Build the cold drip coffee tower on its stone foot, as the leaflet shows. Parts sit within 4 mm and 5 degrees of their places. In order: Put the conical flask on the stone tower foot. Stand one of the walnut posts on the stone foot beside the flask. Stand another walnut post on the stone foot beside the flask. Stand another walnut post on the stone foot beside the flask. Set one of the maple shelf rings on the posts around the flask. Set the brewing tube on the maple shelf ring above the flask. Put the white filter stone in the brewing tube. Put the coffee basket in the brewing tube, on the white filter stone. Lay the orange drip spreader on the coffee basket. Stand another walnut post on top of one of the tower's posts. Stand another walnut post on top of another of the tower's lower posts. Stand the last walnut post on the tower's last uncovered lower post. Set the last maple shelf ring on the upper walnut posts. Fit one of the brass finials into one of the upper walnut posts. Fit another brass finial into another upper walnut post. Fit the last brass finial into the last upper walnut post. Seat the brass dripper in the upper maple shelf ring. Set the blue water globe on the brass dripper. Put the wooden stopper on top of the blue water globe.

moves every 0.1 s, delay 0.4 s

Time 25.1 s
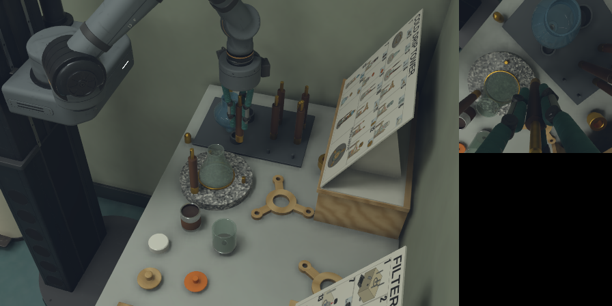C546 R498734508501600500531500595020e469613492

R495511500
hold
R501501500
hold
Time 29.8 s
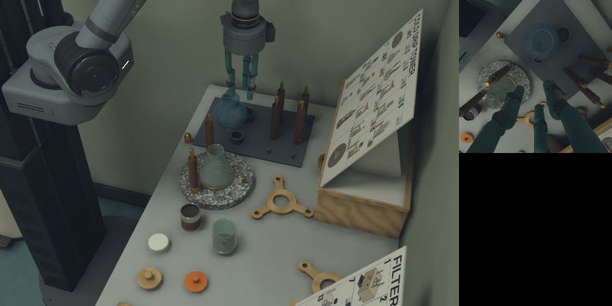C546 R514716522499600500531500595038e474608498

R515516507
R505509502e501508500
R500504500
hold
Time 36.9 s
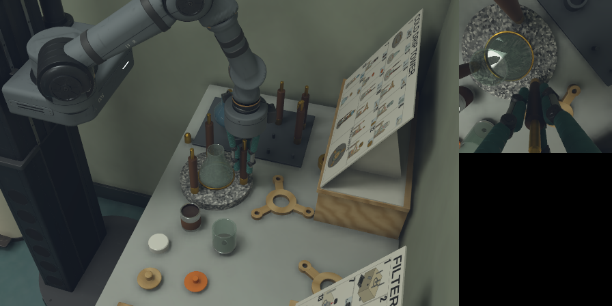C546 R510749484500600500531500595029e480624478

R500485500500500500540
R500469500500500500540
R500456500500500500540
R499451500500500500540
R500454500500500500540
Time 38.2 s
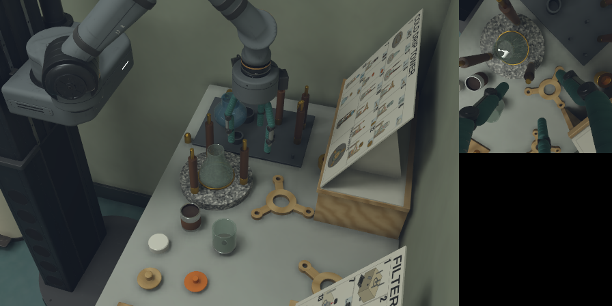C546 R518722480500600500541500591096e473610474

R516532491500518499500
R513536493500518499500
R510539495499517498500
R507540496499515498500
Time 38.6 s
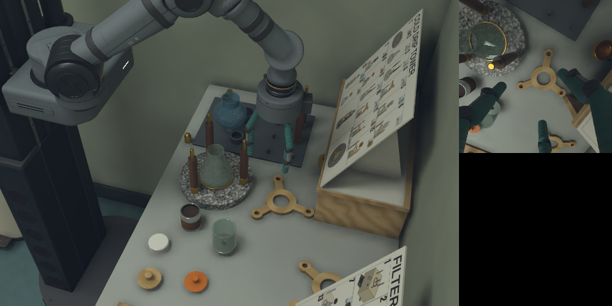C546 R529732473499600500564500577096e484621471

R504538498500513499500
R502526499
R501513500500502499500
hold
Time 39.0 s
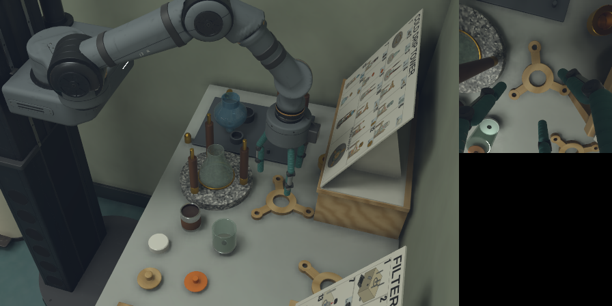C546 R533748471499600500581501558096e492633471

hold
hold
R500501500
R500502500
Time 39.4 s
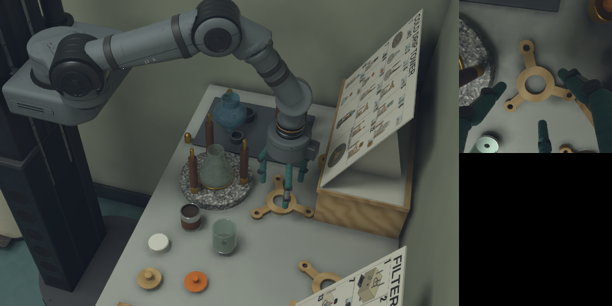C546 R534756471500600500585500553096e494638470

R500508500
R500516500
R500522500
R500524500
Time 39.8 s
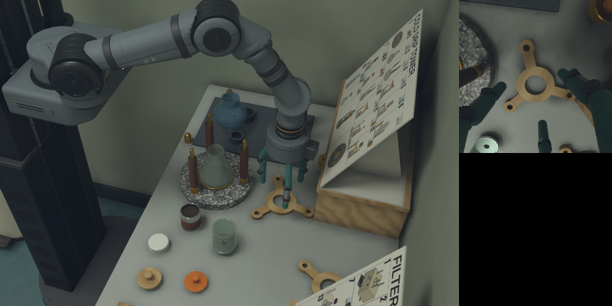C546 R534757471500600500585500553096e494638470

R500520500
R501514500
R500507500
R500503500
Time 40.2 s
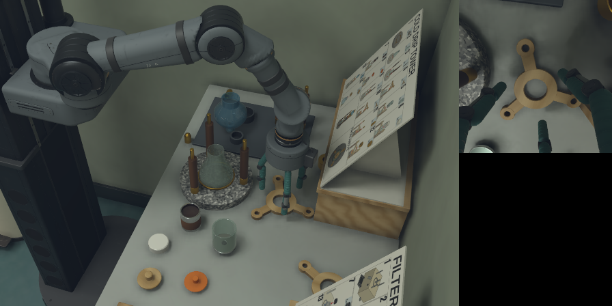C546 R534765471499600500585501553096e497645471

hold
hold
R500500500500500500477
hold
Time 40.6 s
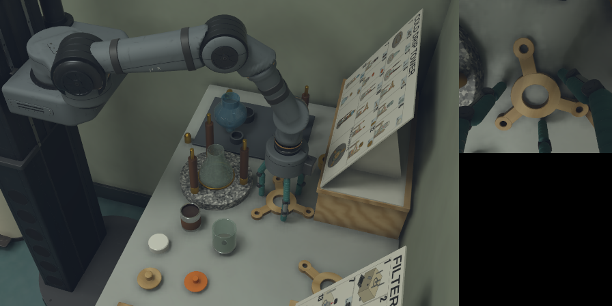C546 R534769471500600500585500553096e498648471

hold
hold
hold
hold
hold
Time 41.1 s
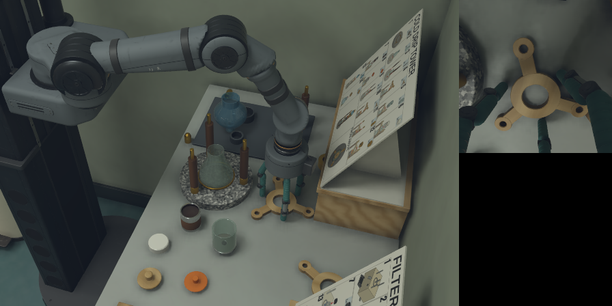C546 R534769471500600500585500553084e498648471

R500500500500500500493
R500498500500500500504
R500493500
R500487499
R497486497500499500500e493489497
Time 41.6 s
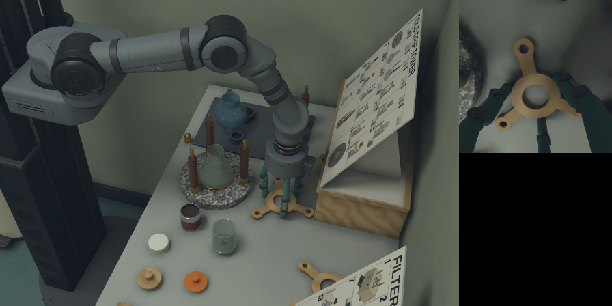C546 R534769471500600500585500553078e498648471

R494487495e491491495
R493487494500499500500
R494486493500498500500
R493486493
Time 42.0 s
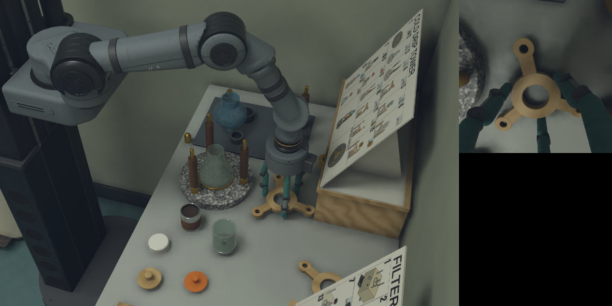C546 R534764470500600500584500553078e496645470

R493484493500499501500
R492481492500498501500
R492478492500497500500
R491474490500497500500
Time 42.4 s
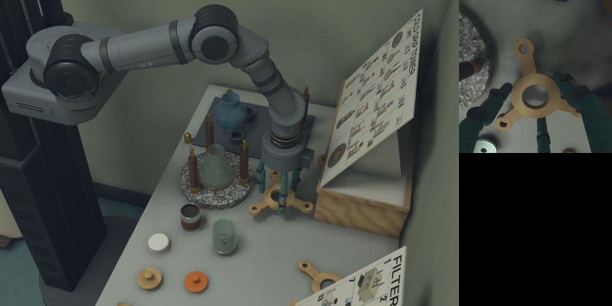C546 R531758467501600500583500555078e492639468

R490471489500497501500
R491469490500497501500
R492468493500497501500
R492466496500496501500
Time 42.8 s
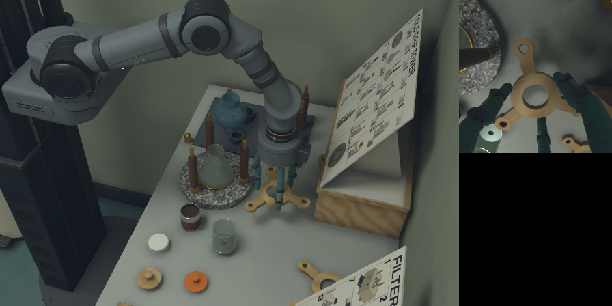C546 R528751464501600500582499558078e487631465

R493466498500497501500
R494468500500497500500
R494470503500497500500
R492475509500498501500
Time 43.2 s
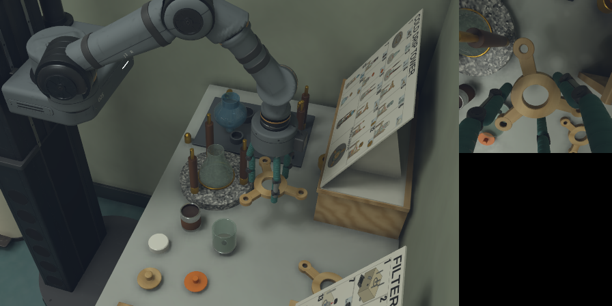C546 R524737460501600500579500562078e480620463

R490481515500499501500
R485489520500499501500
R481494522
R476496523
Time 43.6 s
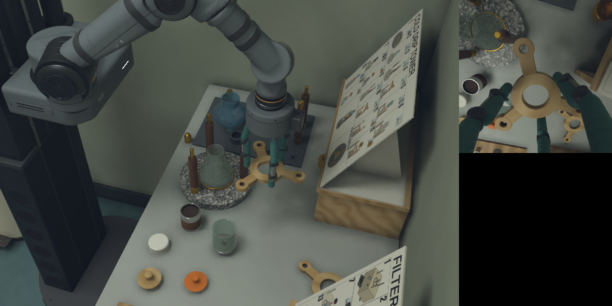C546 R521723461501600500576499565078e473611464

R474497524500499500500
R473499525
R472501525501499501500e483493510
R472501523501499501500e483496509
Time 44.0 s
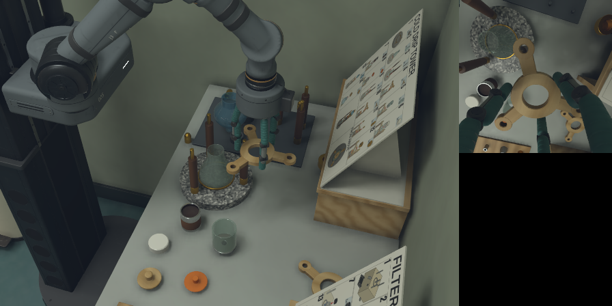C546 R513718471501600500575500566078e467606469

R473501522
R475500521500499501500
R478501519500499501500
R487504512
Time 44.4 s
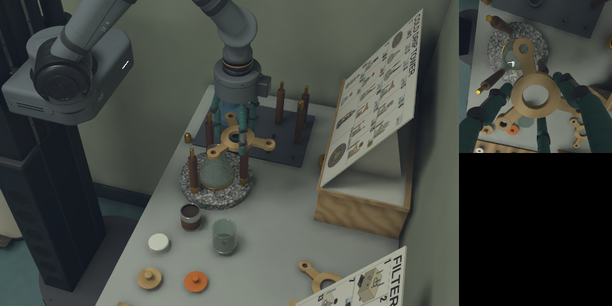C546 R502718481501600500574500567078e459602474

R495507504
hold
hold
R500500500
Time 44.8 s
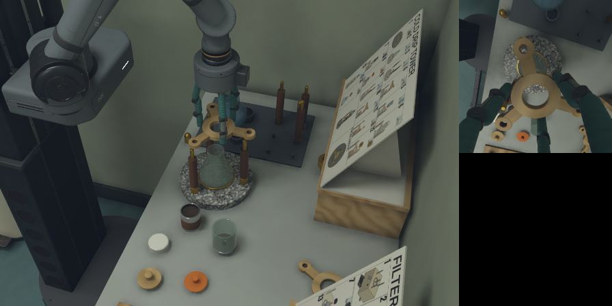C546 R492719490501600499573500568078e455600478

hold
hold
R500502500
R500504500
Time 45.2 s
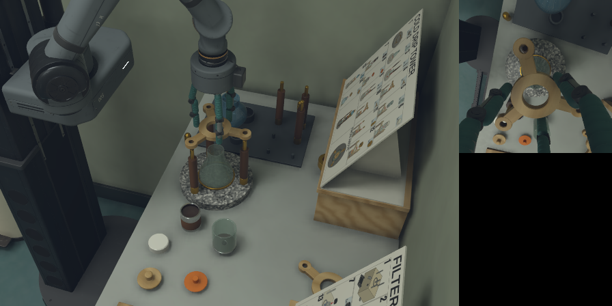C546 R492720489500600500573500568078e455601478

R500506500500499500500
R500506500
R500506500
R500505500
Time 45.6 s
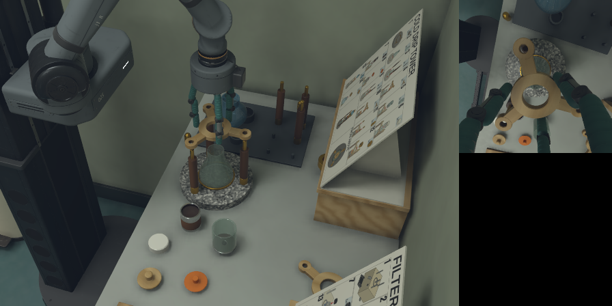C546 R492721490500600500573500568078e456602478

R499505500
R500505500
R500505500
R500506500
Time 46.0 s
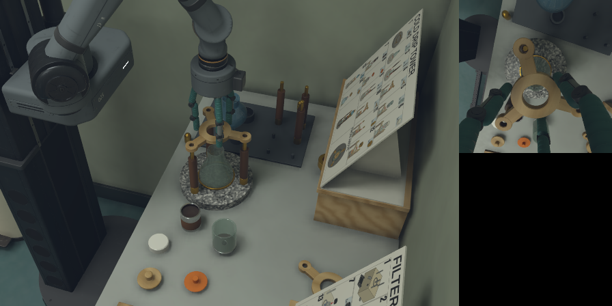C546 R492724490500600500572500569078e457603479

R500506500
R500505500
R500505500
R499506500
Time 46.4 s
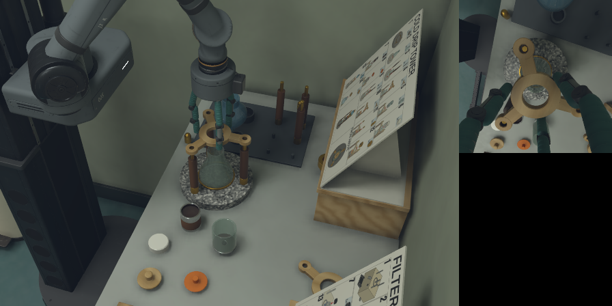C546 R492726490500600500572500569078e459604479

R500505500
R500505500
R500505500
R500505500
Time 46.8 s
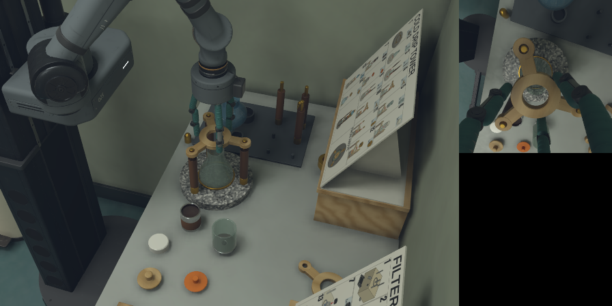C546 R491729490500600500572500569078e460606480

hold
hold
hold
R500500500500500500512
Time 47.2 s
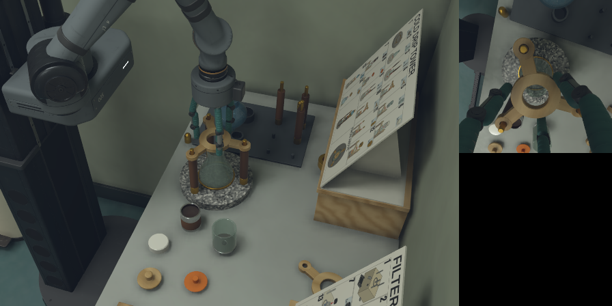C546 R491731490500600500572500569078e462607480

hold
hold
hold
hold
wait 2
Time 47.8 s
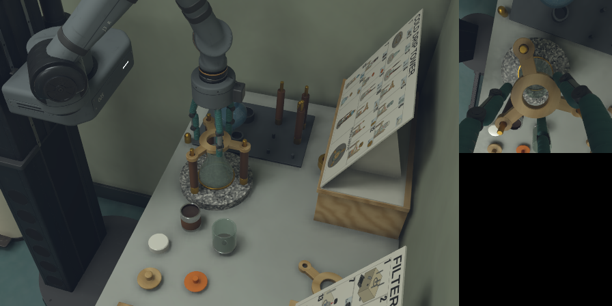C546 R492731490500600500572500569079e462607480

hold
R500487499
R500475496
R501472484
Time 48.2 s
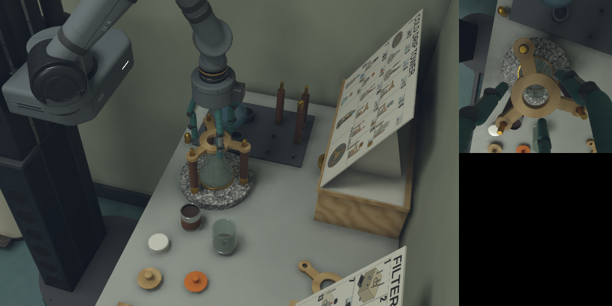C546 R492731490500600500572500569090e462607480

R503477470
R505487458
R505497450
R506505448
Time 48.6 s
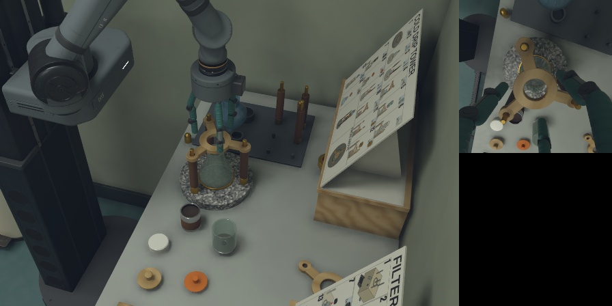C546 R492722485501600500572500569090e457602477

R506510449
R506515451
R505519452
R505526455e511523473
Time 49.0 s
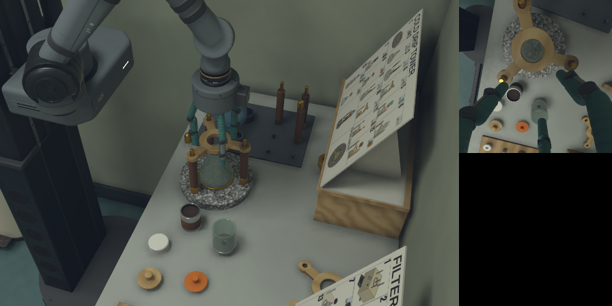C546 R494721464500600500572500569090e455602465

R505531460
R503534471
R503534483
R502524493
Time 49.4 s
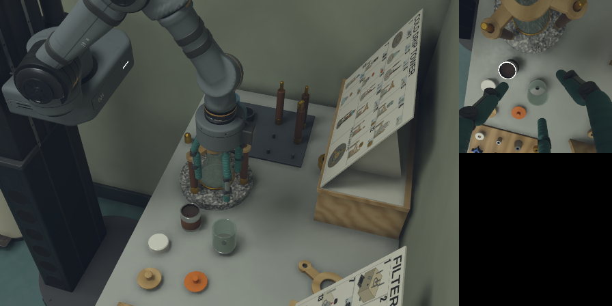C546 R496731444499600501572500569090e460609453

R501512498
R500504500
hold
hold
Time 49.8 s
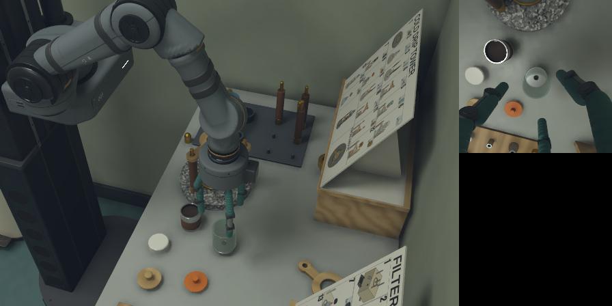C546 R497742437499600500572500569090e466619447

hold
R500508500500500500484
R500517500
R501524500
R501526501
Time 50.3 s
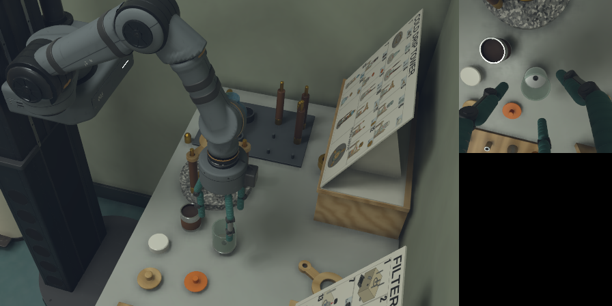C546 R497743437500600500572500569090e466620447

R500522501
R500516500
R500508500
hold
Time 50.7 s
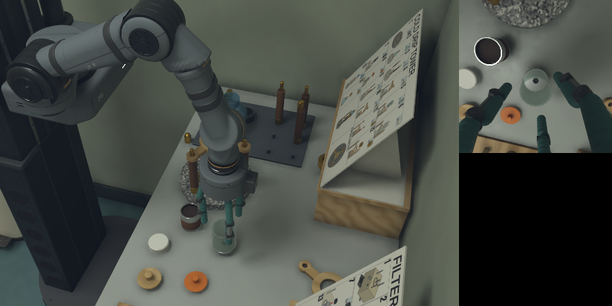C546 R497751437500600500572500569074e470627446

hold
hold
R500500499500500500478
hold
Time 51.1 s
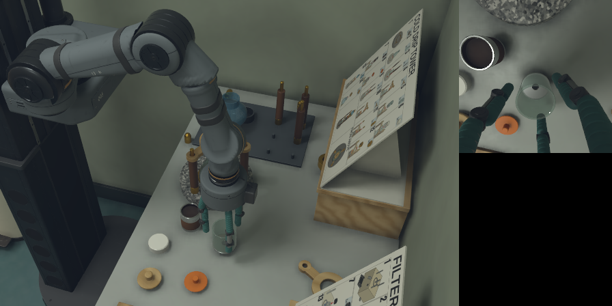C546 R497757437500600500572500569074e472630445

R500500500
hold
hold
hold
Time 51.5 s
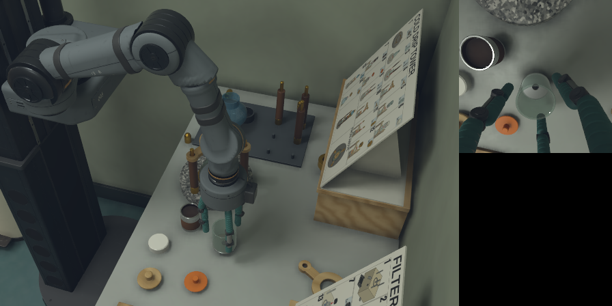C546 R497757437500600500572500569070e472630445

hold
R500500500500500500494
R500498500
R500487500
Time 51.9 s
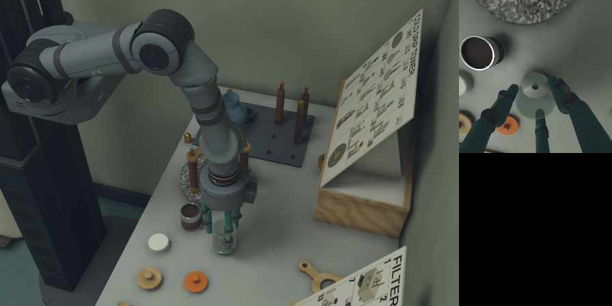C546 R497757437500600500572500569056e472630445

R500473502
R499460507
R498453513
R497453520
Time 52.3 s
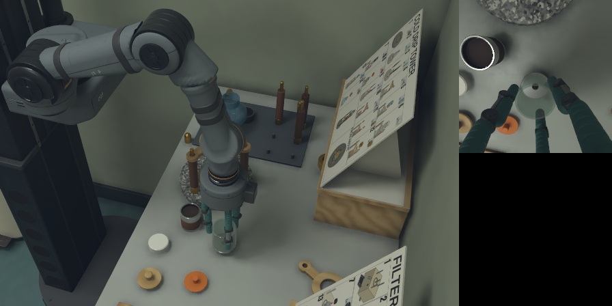C546 R497755437500600500572500569056e471628445

R497457527
R496461532e479475522
R496464536
R495467540
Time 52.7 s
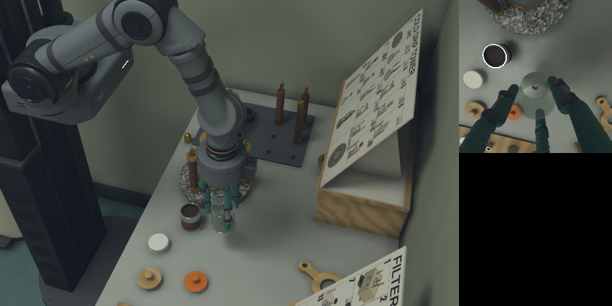C546 R496736442501600500572500569056e463613451

R496471543
R496475546
R495479547
R494484548
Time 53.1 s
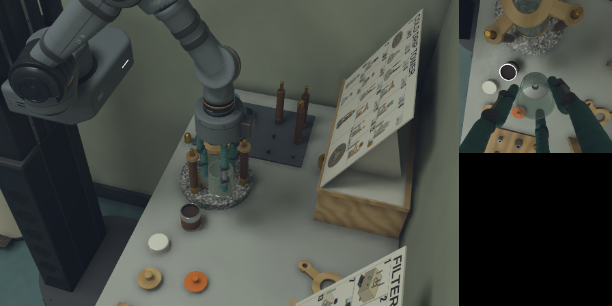C546 R495718460501600499572500569056e455603461

R494489546
R496498537
R498506526
R499510513
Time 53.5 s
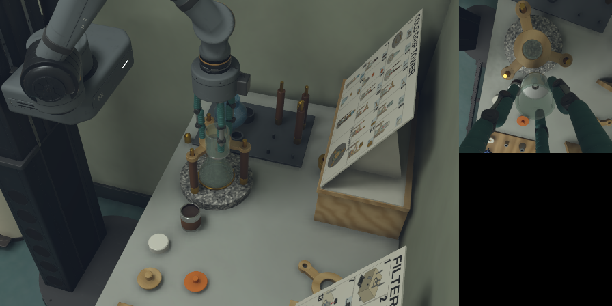C546 R493711478500600499573500569056e450597471

R500509504
R500505500
hold
hold
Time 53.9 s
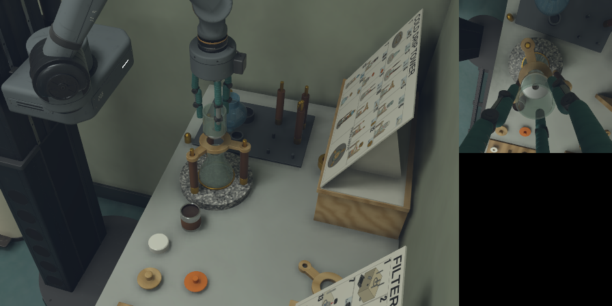C546 R492712490500600499573501569056e451597477

hold
R500501500
R500503500
R500505500
R500506500
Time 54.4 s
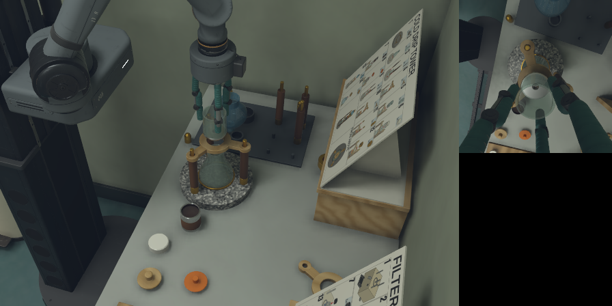C546 R492713490500600500572500569056e452598477

R500505500
R500505500
R500505500
R500505500
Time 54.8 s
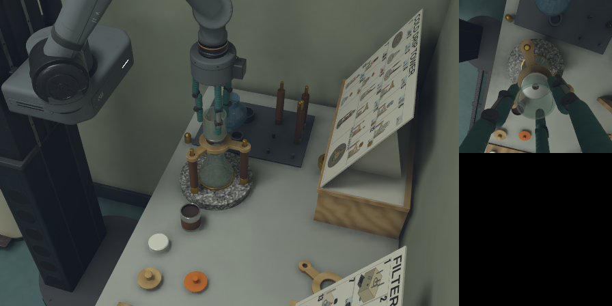C546 R492715489500600500572500569056e453598477

R500505500
R500505500
R500503500
hold
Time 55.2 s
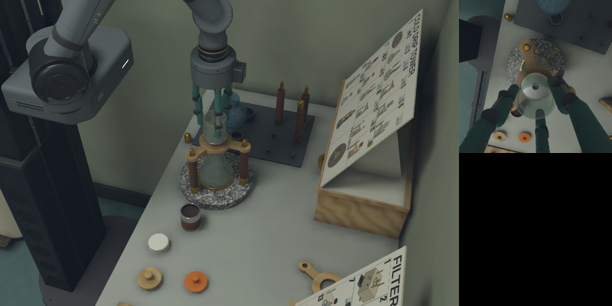C546 R492718489500600500572500569056e455600478

hold
R500500500500500500512
hold
hold
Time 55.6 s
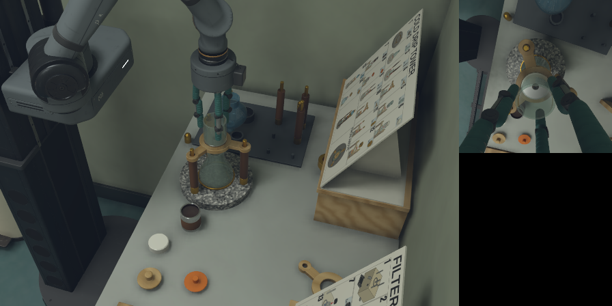C546 R492719489500600500572500569056e455600478

hold
hold
hold
R500487500
R500474499
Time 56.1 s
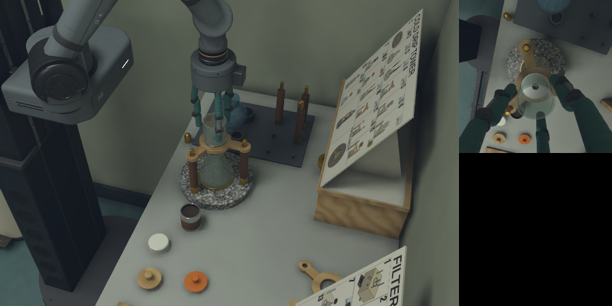C546 R492719489500600500572500569068e455600478

R497469496
R493471490
R485480478
R478490466
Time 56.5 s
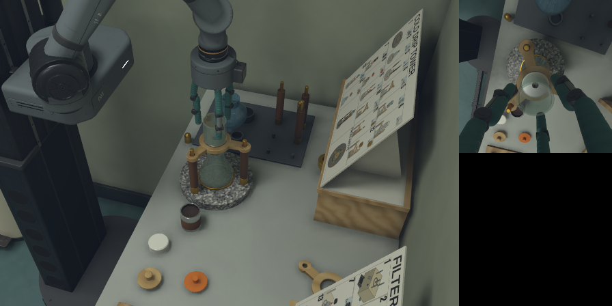C546 R492712489500600500572500569068e452598477

R473500460
R472508459e476500481
R473514460e482502484
R474518461
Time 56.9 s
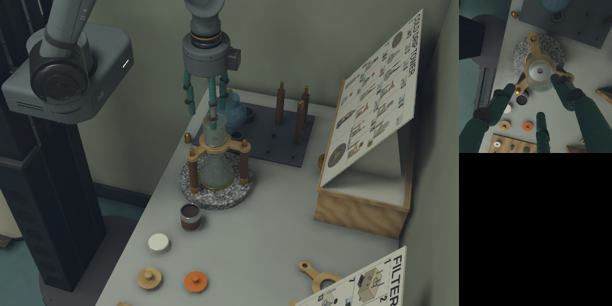C546 R486705481500600500572500569068e442593470

R475522462
R476526463
R477530466
R479533468
